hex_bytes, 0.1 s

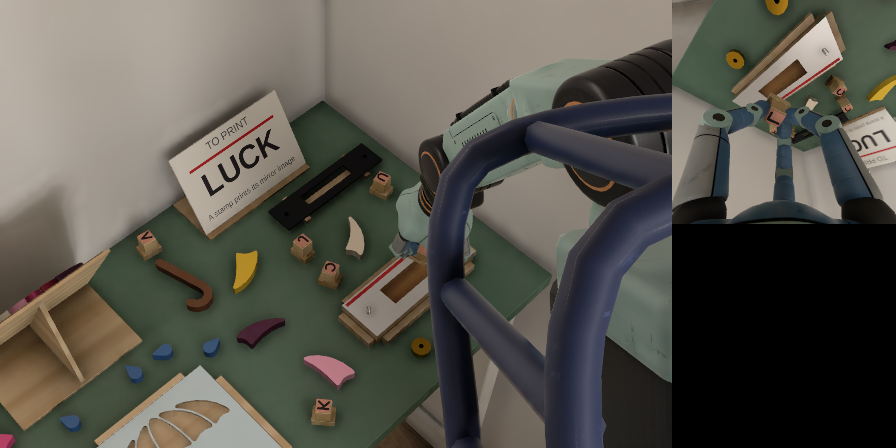R 116 1034 730, -10 96 25, -89 -20 41, 12, tips 0 -26 147, 6 4 146, -6 4 146. Camera 1152, 1 80 59, 100 -1 0

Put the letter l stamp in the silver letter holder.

7918198918B387591BFFF800800800800800800800800800
